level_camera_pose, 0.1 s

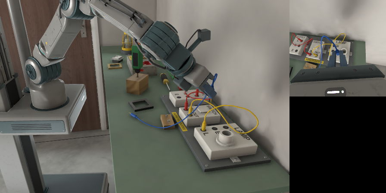R 178 272 604, 65 70 30, 42 0 -91, 10. Base. Camera 482, 0 43 90, 100 1 0
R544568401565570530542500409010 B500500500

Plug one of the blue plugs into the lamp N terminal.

R553574410565570530542500409000
